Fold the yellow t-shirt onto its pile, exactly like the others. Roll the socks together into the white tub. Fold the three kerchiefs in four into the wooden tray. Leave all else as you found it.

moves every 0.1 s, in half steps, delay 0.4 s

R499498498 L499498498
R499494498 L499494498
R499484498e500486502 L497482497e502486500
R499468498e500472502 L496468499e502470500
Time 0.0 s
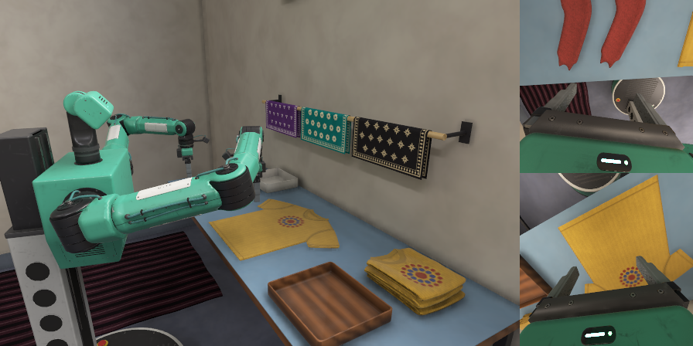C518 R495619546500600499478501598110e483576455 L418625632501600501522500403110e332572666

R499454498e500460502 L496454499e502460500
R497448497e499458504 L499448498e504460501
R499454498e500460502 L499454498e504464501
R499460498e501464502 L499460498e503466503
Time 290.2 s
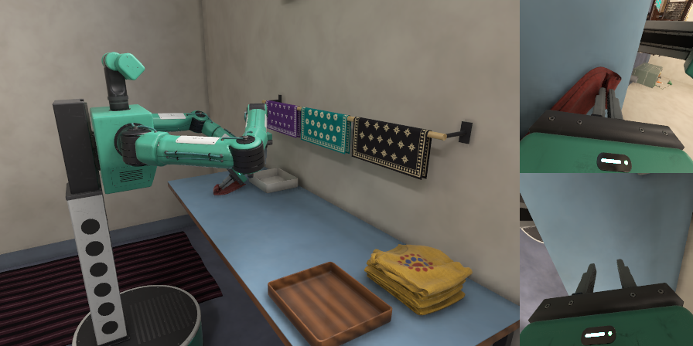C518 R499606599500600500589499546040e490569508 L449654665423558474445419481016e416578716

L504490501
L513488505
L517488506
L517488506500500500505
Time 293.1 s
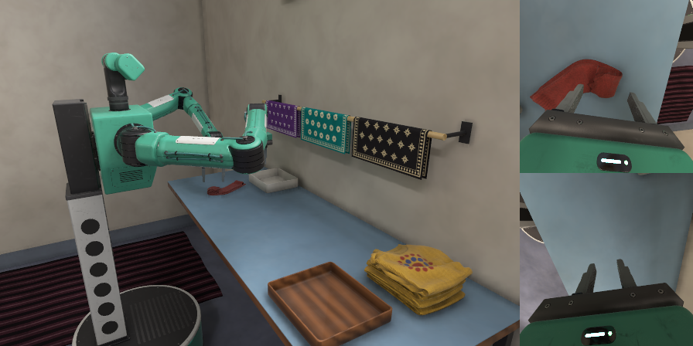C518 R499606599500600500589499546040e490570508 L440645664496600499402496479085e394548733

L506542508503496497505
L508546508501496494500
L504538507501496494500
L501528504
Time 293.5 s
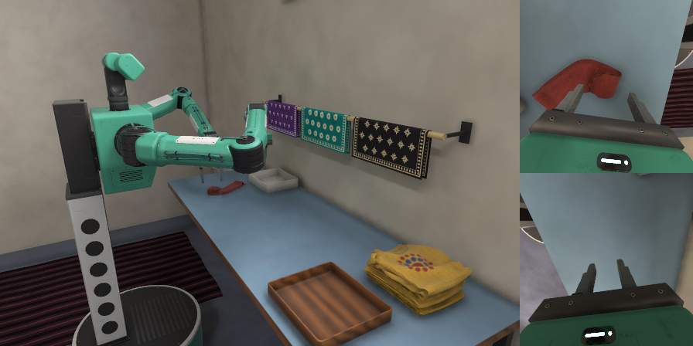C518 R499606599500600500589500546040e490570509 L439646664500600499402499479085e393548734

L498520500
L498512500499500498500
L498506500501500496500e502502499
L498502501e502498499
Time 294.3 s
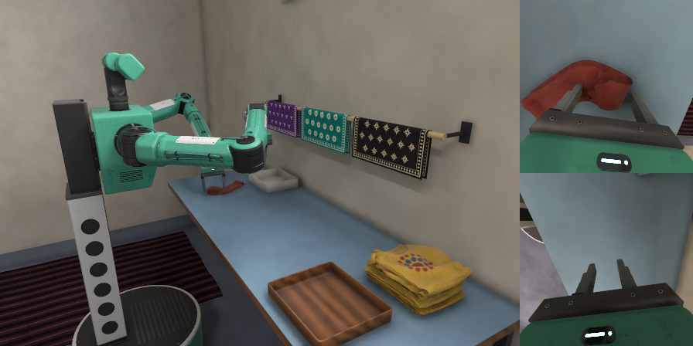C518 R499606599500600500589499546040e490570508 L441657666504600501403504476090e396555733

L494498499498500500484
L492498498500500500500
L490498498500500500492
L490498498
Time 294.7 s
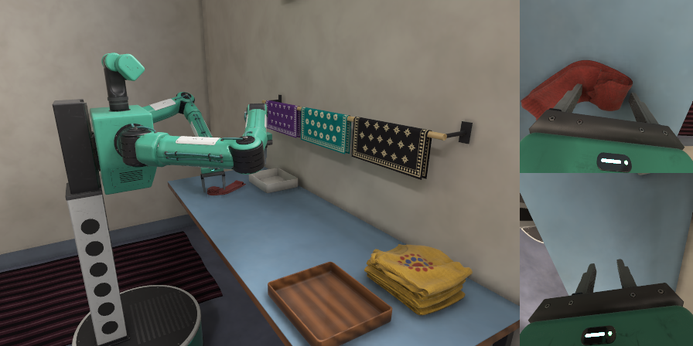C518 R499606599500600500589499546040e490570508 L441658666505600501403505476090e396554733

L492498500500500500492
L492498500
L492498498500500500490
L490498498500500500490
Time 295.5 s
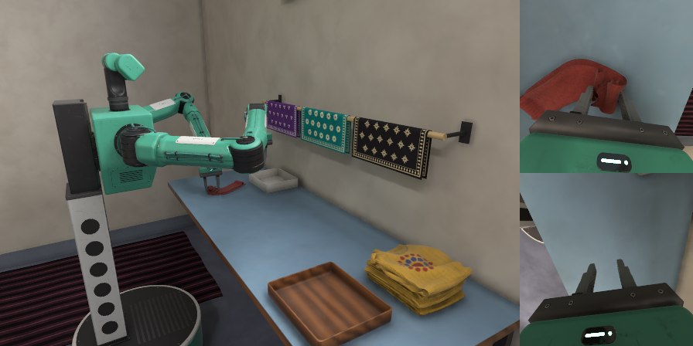C518 R499606599500600500589499546040e490570509 L439658665505600501403505476048e395554734

L498498500500500500503
L498498500500500500494
L496498499500500500490
L494498499500500500494
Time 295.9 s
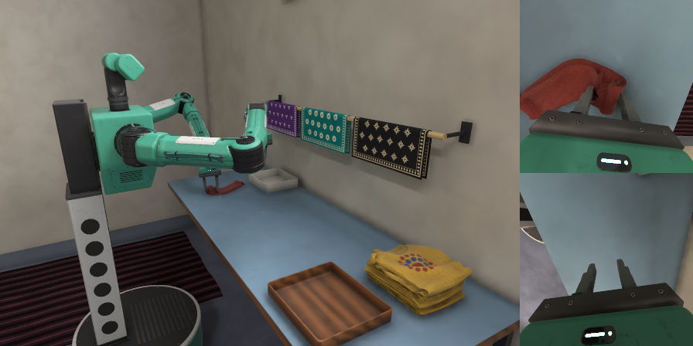C518 R499606599500600500589499546040e490570509 L438658665505600501403505476048e395555734

L494498499
L494498499500500502493
L492500498
L492500500500500502494
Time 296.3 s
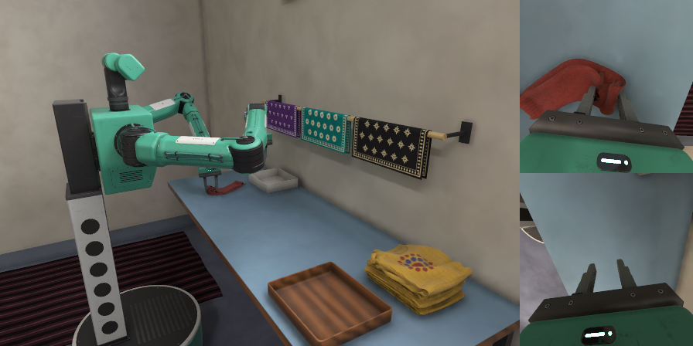C518 R499606599500600500589499546040e490570509 L438658665504600501403504476041e395555734

L494500500500500502500
L494498499500500502493
L494498499500500502500
L492498498
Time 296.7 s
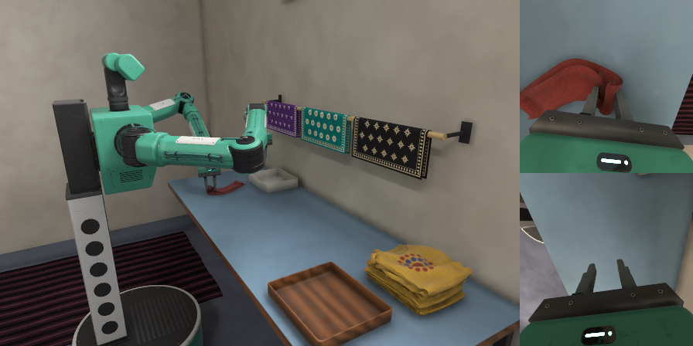C518 R499606599500600500589499546040e490570509 L437658665503600501403503476029e395555734

hold
hold
hold
L500498500496500515500
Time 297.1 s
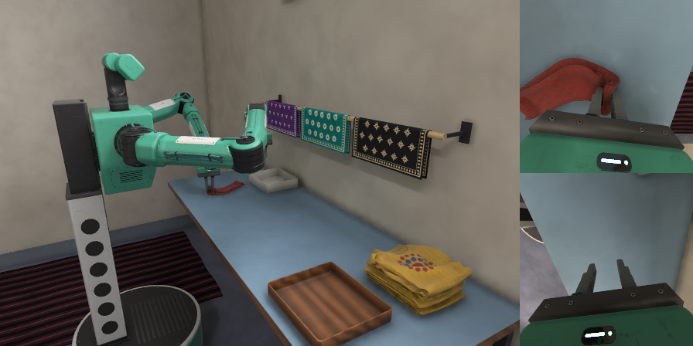C518 R499606599500600500589499546040e490570509 L436658665502600500403502476016e395555734

L500496500493498529497
L500494500491498535500
L498494500491498535497
L500492500491498535500e525516484
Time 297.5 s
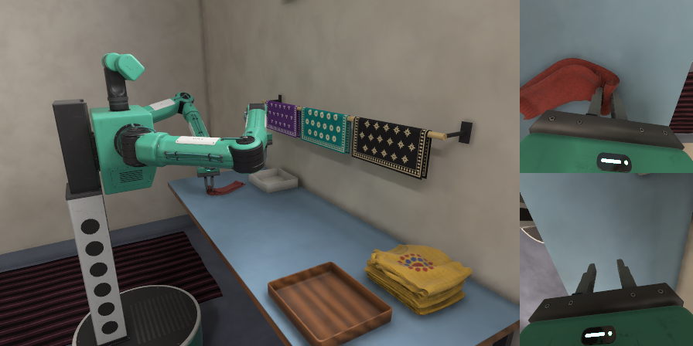C518 R499606599500600500589499546040e490570509 L436658664502600500403502476016e395555734

L500492500491498535500
L500494498489496534500
L500496498489496534500
L501494502489494536500
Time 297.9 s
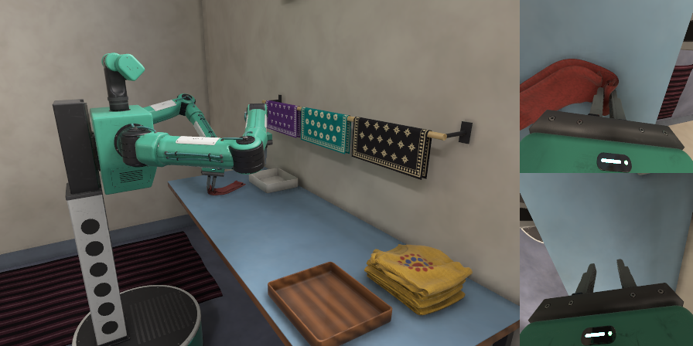C518 R499606599500600500589499546040e490570509 L436657665478597494406478475012e398557732

L503494503489494536500
L506494501489494536500e526536478
L506496501490494532500
L502496500495496521500
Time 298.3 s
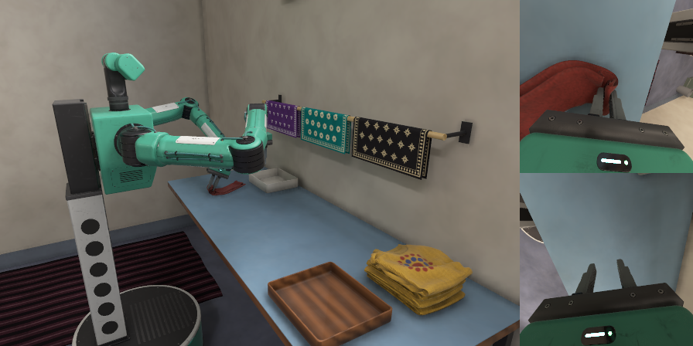C518 R499606599500600500589499546040e490570508 L436656664457590487414455476012e403562729

hold
L498498500
hold
L500498500500500498510
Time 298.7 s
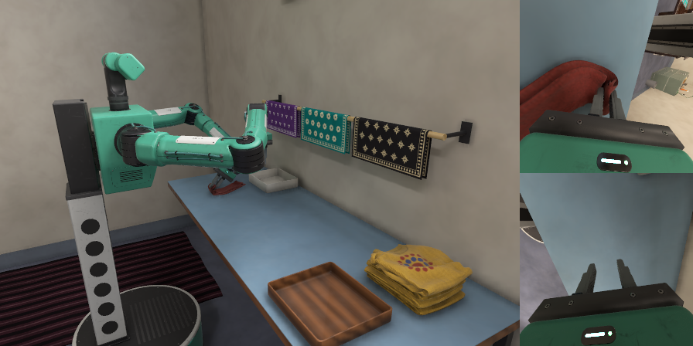C518 R499606599500600500589499546040e490569508 L438654665434572477432430477011e407570725

L507498504503498488500
L515496506508496477509
L517496506512496470500e489468510
L517498506512496468508e484464513
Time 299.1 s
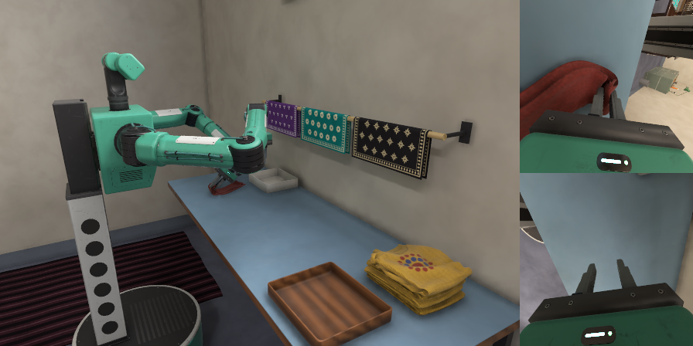C518 R499606599500600500589499546040e490570508 L438654665432569476435428477011e408571725

L517498506513496466500e485464511
L517498506512494468509
L517498506512496470500
L517500506511498474508
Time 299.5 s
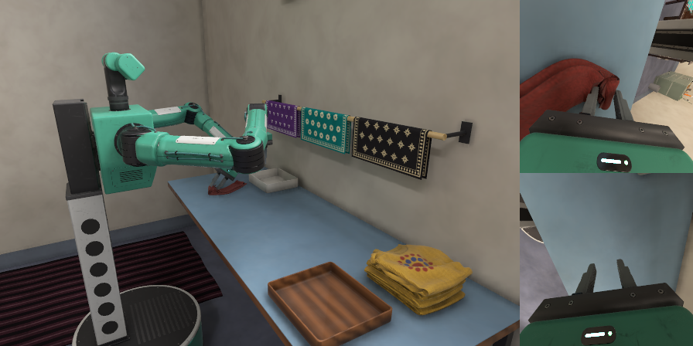C518 R499606599500600500589499546040e490570508 L441654666442579479426438473030e406567727

L517500506510498476500
L517498506510496476507
L515500506511496474500
L513500505510496476500e493478502
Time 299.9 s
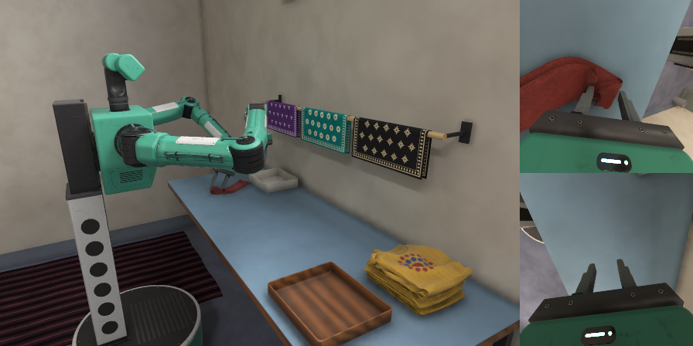C518 R499606599500600500589500546040e490570508 L444654667460590484416457466047e402560729

L509498504506498485500e498484500
hold
hold
hold
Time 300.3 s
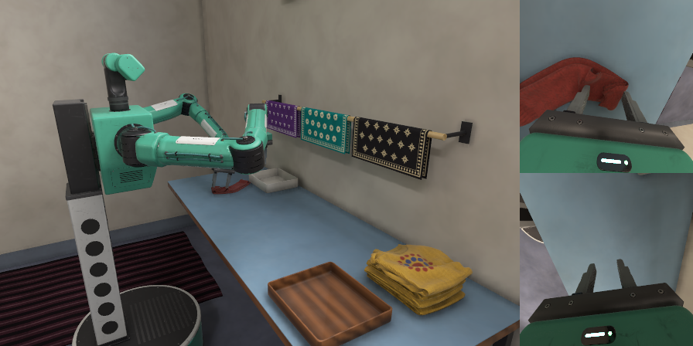C518 R499606599500600500589499546040e490570508 L449655668480598492410479461062e401556730

L498504500504500493500
L498510500505500487500
L498512501506500483500
L498512501506500483503e497510503
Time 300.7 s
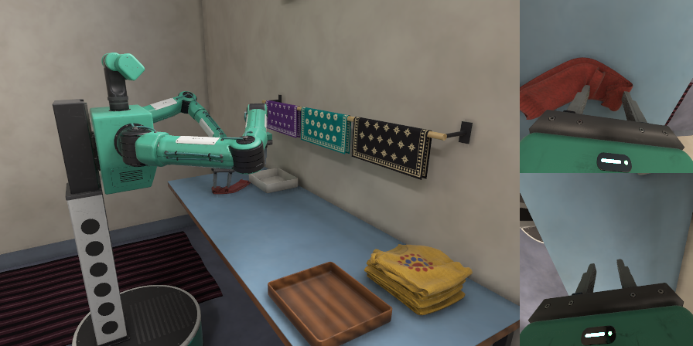C518 R499606599500600500589499546040e490570508 L450655669487599494410486460062e400553730

L498512501508500485500e496518507
L498510500508500485500e496522507
L498506500
L496504499501500496500
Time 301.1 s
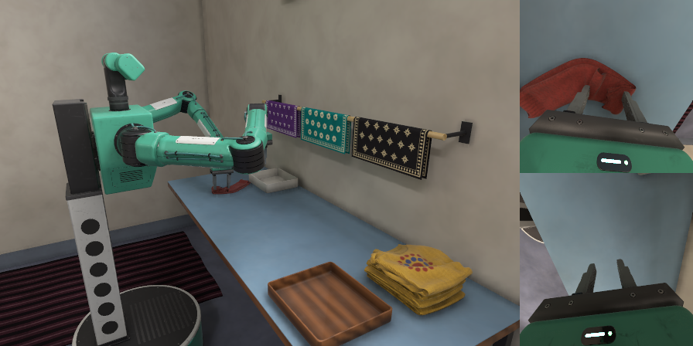C518 R499606599500600500589499546040e490570508 L450657669496600498409496459062e400553730

L498502500
hold
hold
hold
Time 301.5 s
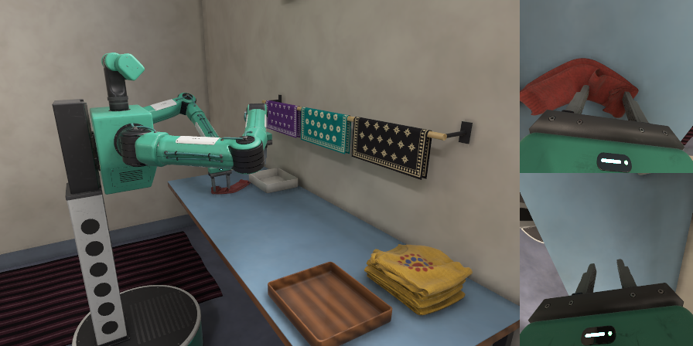C518 R499606599500600500589499546040e490570508 L450658669504600502409505459065e399555731

L495502495500500500503
L493502488500500500505
L489504485
L489502485500500500504
L490502483
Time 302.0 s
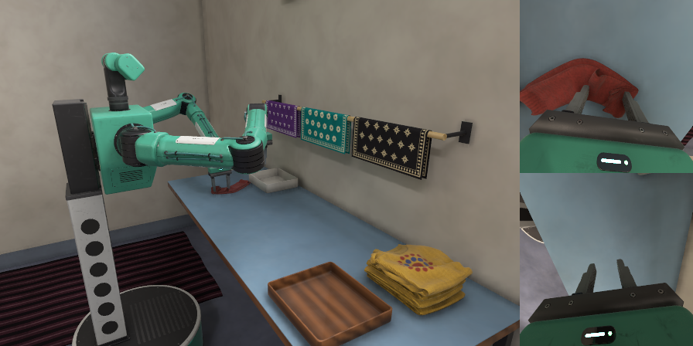C518 R499606599500600500589499546040e490570508 L450658669504600502409505459066e399555731

L492502483500500500503
L491502485
L491502485500500500503
L491502485
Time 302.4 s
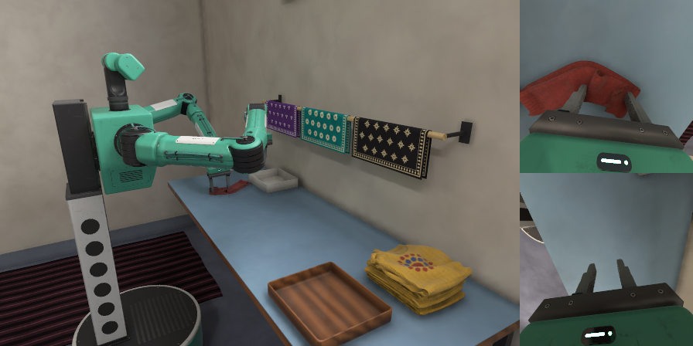C518 R499606599500600500589499546040e490570508 L449658666504600502409504459073e400556731

L489502485500500500503
L489502485
L491502485
L494502490
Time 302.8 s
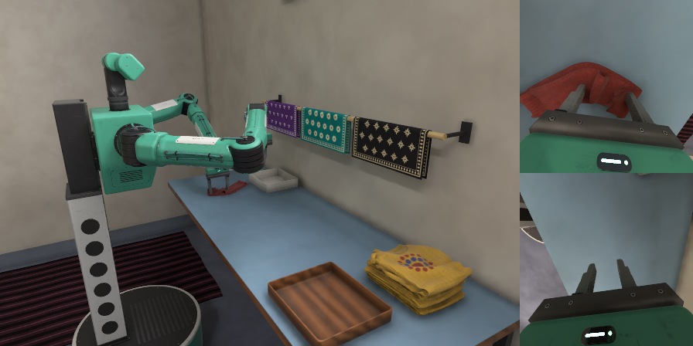C518 R499606599500600500589499546040e490570508 L448658663504600502409504460079e401556729

hold
hold
hold
L496504499497500503500
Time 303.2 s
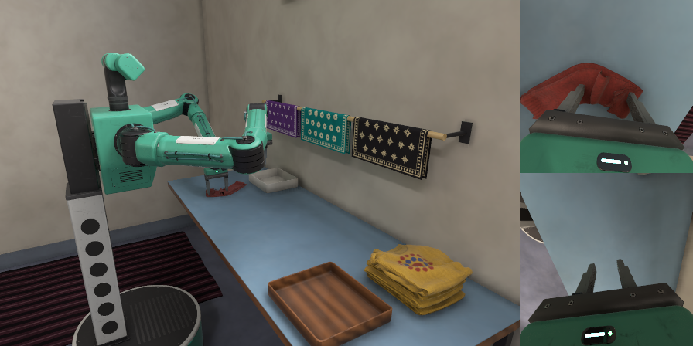C518 R499606599500600500589499546040e490570508 L446658660504600502409504460082e403556728

L496506499496500507500
L496506499496498509500
L496506499496498509504
L500506502
L501504502500500502506
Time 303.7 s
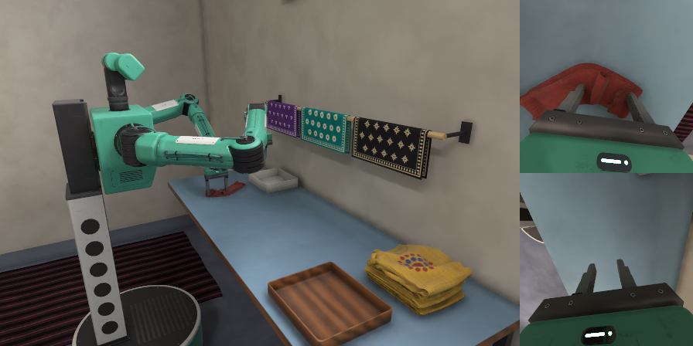C518 R499606599500600500589499546040e490570508 L446658660503600501408503460082e403556728

L503506505500498502500e505500495
L505506505500498502507
L505506505500498500500
L503506505500498500506
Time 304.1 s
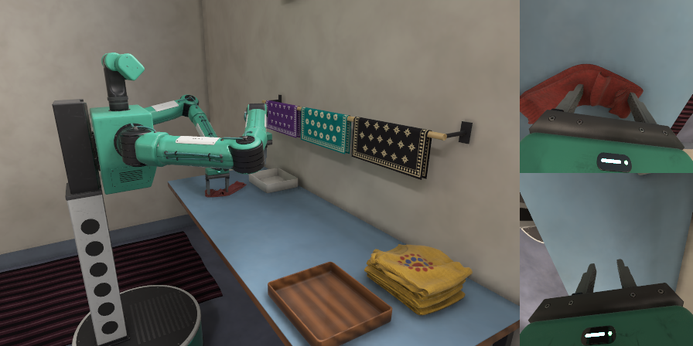C518 R499606599500600500589499546040e490570508 L446659660497600498409497459085e403558728

L503506505
L503504505500498502506
L503504505
L503504505500498502500
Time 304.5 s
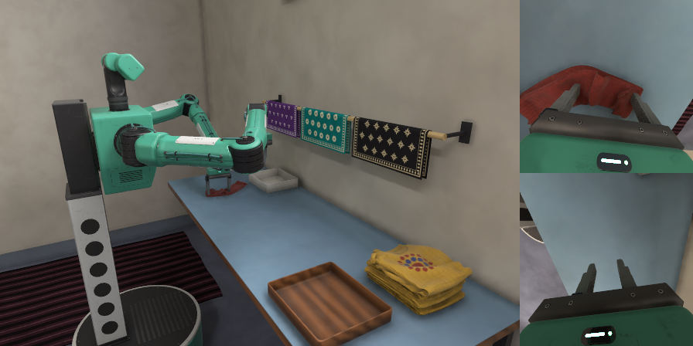C518 R499606599500600500589499546040e490570509 L447659660498600498409497458097e403557728

L501504504
L500504502499498504500
L498504501
hold
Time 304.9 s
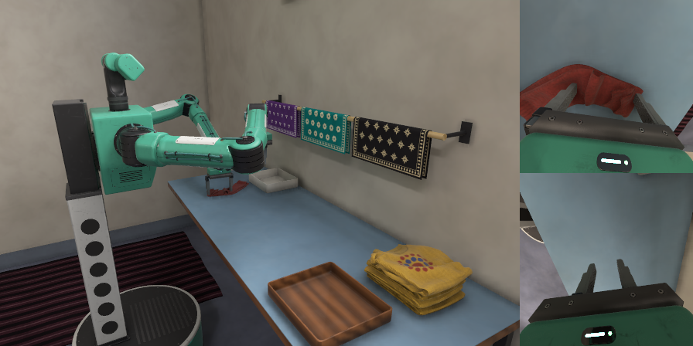C518 R499606599500600500589499546040e490570509 L449659661498600499410498457108e403557728

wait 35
L496502501500500502496
L498484501
L498466501499500504494
L500458500
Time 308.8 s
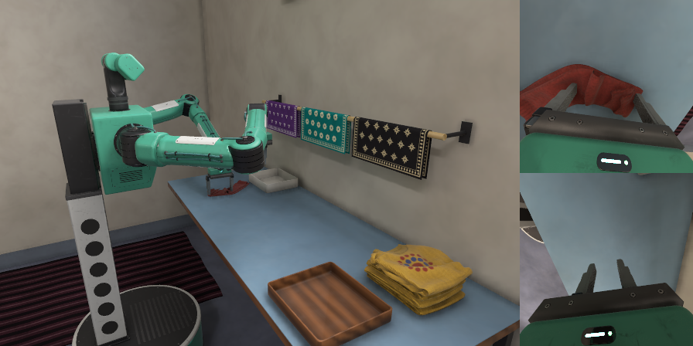C518 R499606599500600500589499546040e490570509 L449659661498600499410498456108e403557728

L500462500500498500492
L503472503500488500500
L506480508500480500491
L511484513500476500500e495490503
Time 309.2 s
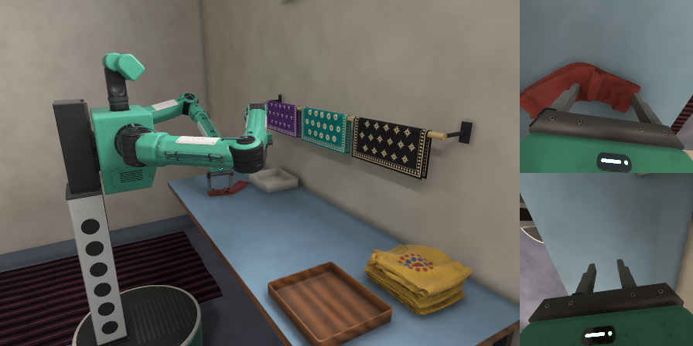C518 R499606599500600500589500546040e490570509 L449655662497600499410497456100e402555728

L514486518500474498492e496490501
L517488523500474498500
L522490528500476498491
L528488536502476499500
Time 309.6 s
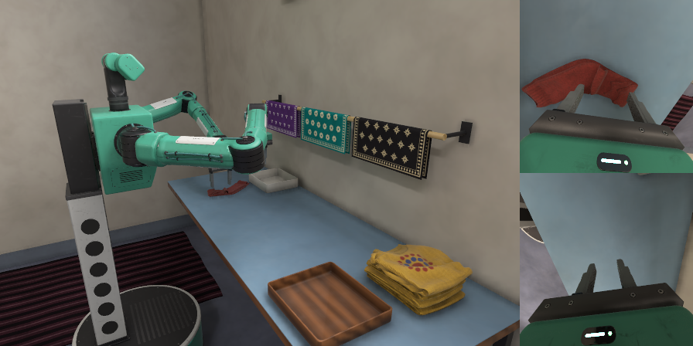C518 R499606599500600500589499546040e490570508 L451649663497600499415497448083e401552729

L531490539502476500491
L535492542500474500500
L538494547500474498492e495502505
L540494552502476499500e502502499
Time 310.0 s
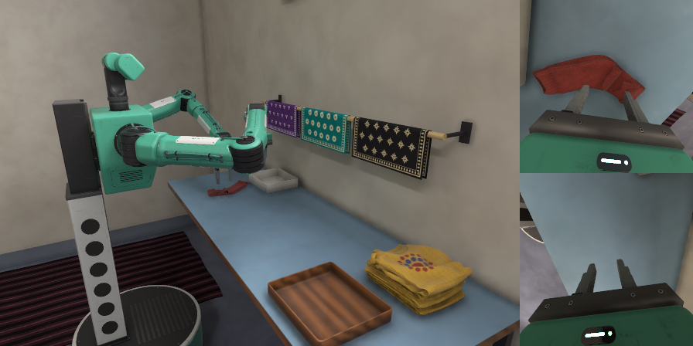C518 R499606599500600500589499546040e490570508 L454647667499600498424498435066e399551730

L544494555502476499491e502502499
L547496559500474498500
L545498557500476498500
L529498538502486499500
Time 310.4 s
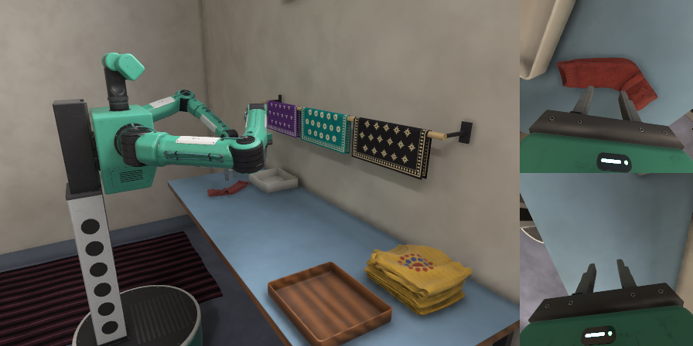C518 R499606599500600500589499546040e490570508 L463646677499600499439499420049e397551731

hold
hold
hold
hold
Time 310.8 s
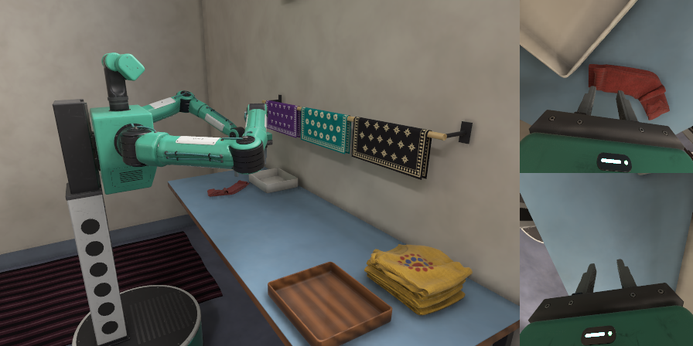C518 R499606599500600500589499546040e490570508 L473645689500600499454499411040e398552732

hold
R498496500 L498500500
R498490500e502494507 L498500500e507498498
R498482500e503486505 L498500500e507496498
R498478501e503480505 Le509492496
R496474499e501476504 Le509494496
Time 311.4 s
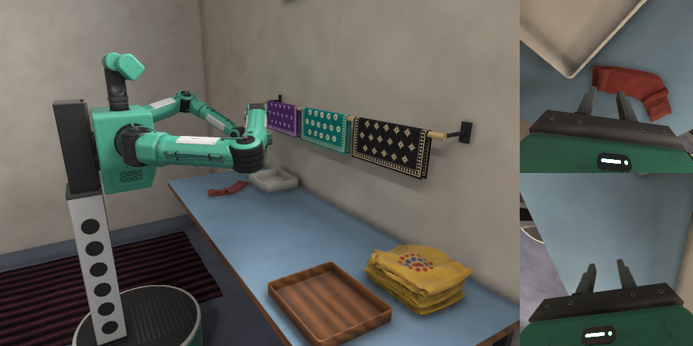C518 R499606599500600500589499546040e490570508 L473645689500600500454500411040e398552731

R498466500e501470504 Le509488496
R498464500e501466504 Le512488495
R498460501e503462505 Le512486495
R496458501e503460505 Le512486495
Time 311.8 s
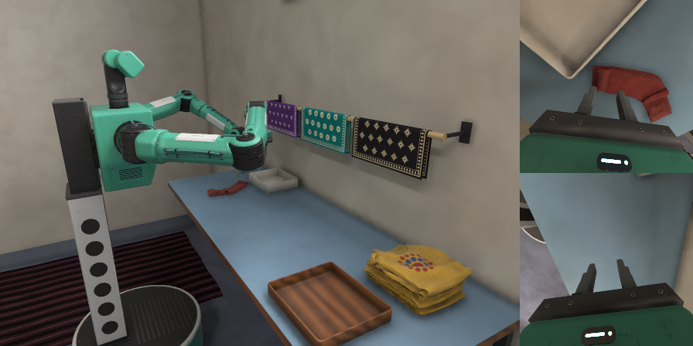C518 R499603599500600500589500546040e490567509 L473645689500600500454500411040e399551731

R496456499e501458504 Le512486495
R498454500e501458504 L498500501e512484493
R498454500e503460505 Le510488494
R498456500e502462507 Le510488494
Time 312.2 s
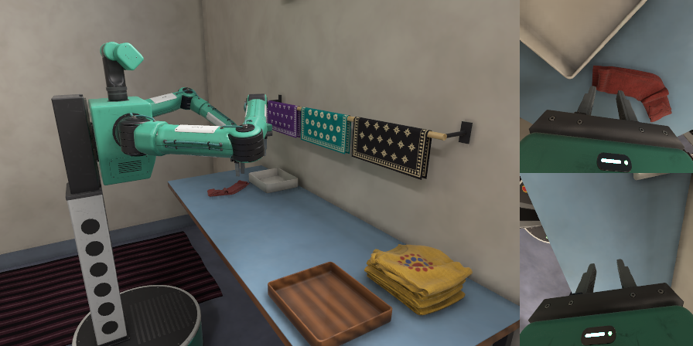C518 R499596599500600500589499546040e490560509 L473645689500600500454500411040e400548731

R498456500e501460504 Le512486493
R496460499e501460504 L496498499e513486491
R496464499e501464504 L496498499e510488492
R498468500e503470505 Le508492494
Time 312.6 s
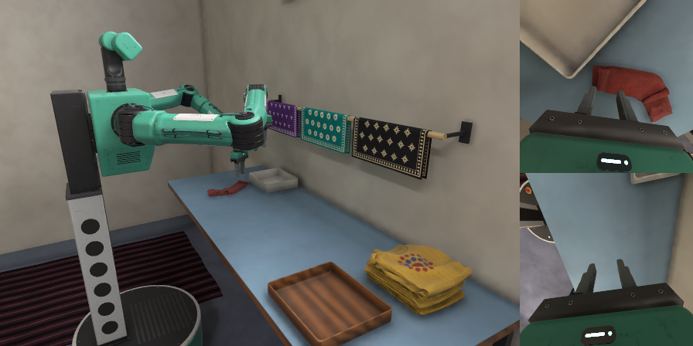C518 R499587599500600500589500546040e490551509 L473645690500600500454500411040e402544730

R498472501e503474505 Le505494495
R498478501e503480505 Le505496495
R498482501e503486505 L498494500e505496495
R496490499
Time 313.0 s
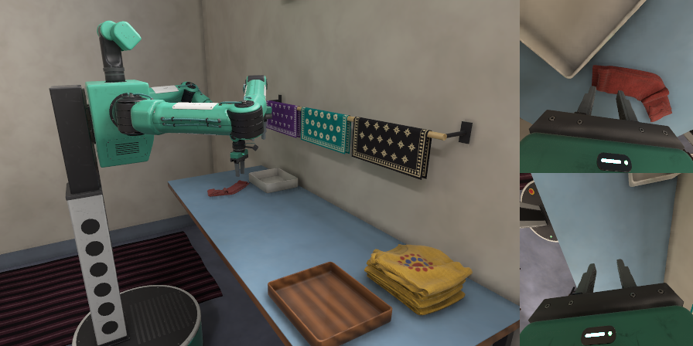C518 R499579599500600500589499546040e490542508 L473645689500600500454500411040e404540728

hold
hold
hold
L505520505500498500500
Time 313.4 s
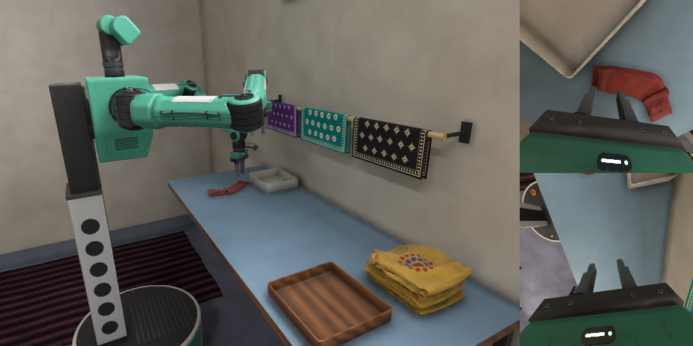C518 R499574599500600500589499546040e490538509 L473645689500600500454500411040e405538728

L512542509
L512548509500498500500
L511536507
L503526503500498500500
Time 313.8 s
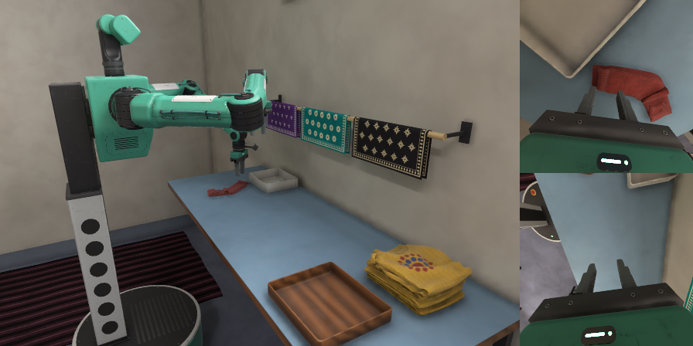C518 R499574599500600500589499546040e490538508 L473645689500600500454500411040e405538728

L498518500
L496514499e506508491
L498508501500500498492
L498502500
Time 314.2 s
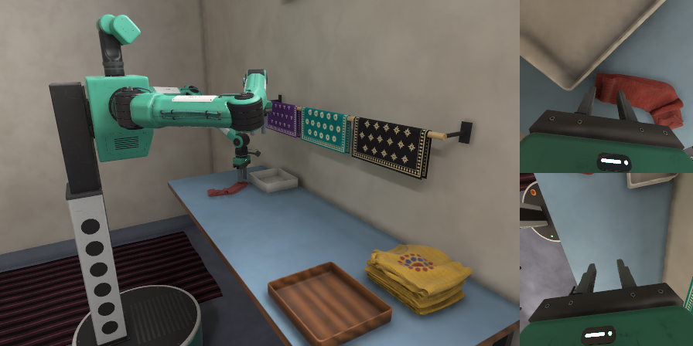C518 R499574599500600500589500546040e490538508 L476655691500600500456500410040e407545725

L497500497500500500486
L497498497
L497498497500500500494
L495498497
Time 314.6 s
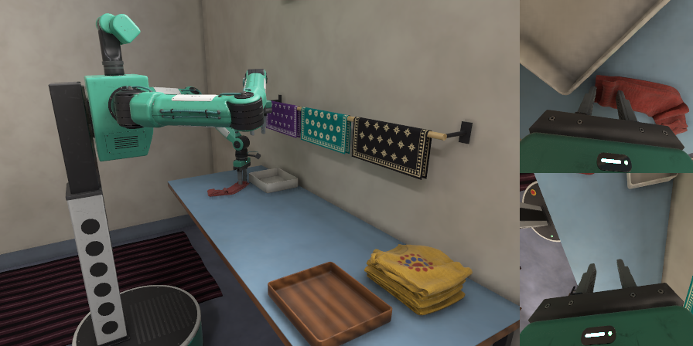C518 R499574599500600500589499546040e490537508 L476658691500600500456500410032e408547724

L497498497500500500491
L497498497500500500491
L497498497500500500497
hold
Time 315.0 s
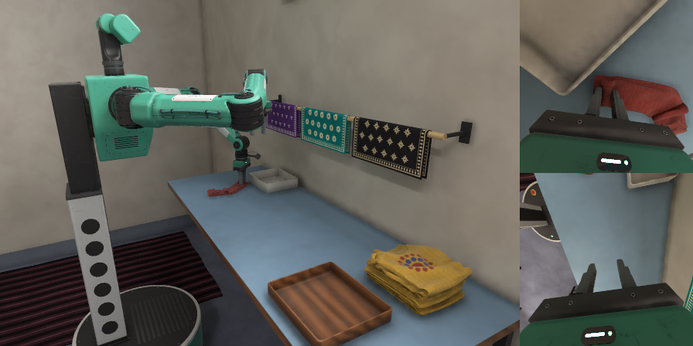C518 R499574599500600500589499546040e490537508 L476658691500600500456500410018e408547724

L496498499500500500504
L496498499500500500495
hold
L498498500
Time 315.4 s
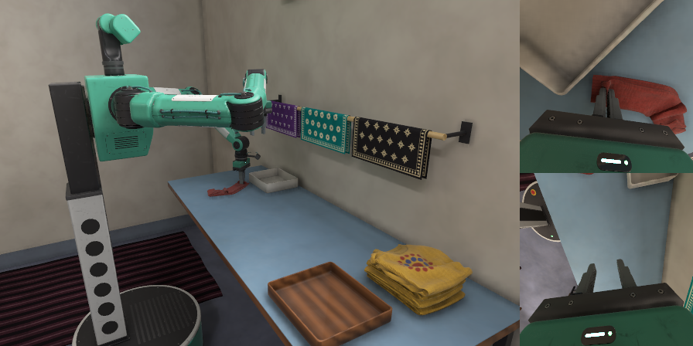C518 R499574599500600500589499546040e490537508 L476658690500600500456500410004e408547724

hold
hold
hold
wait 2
L497472497500502500500
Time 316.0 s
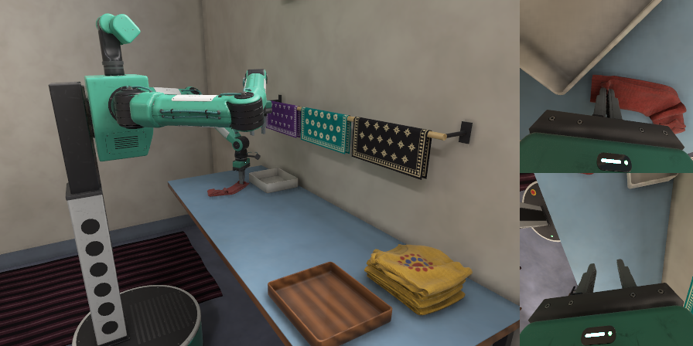C518 R499574599500600500589499546040e490537508 L476658690499600500456500410003e408547724

L497448497500504500500
L495436495500504498500
L492438490500506500500e494464509
L488436489502510499500e497456505
L486436484504514499500e492456506
L483434479505514497500e495454503
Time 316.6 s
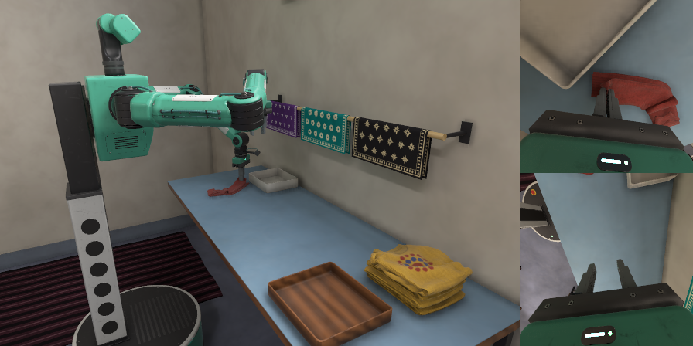C518 R499574599500600500589499546040e490537508 L475651690500600500455500411003e407544725

L473440475505516497500e493456502
L472440472505516497500
L469444469505516497500
L467450467505520495500
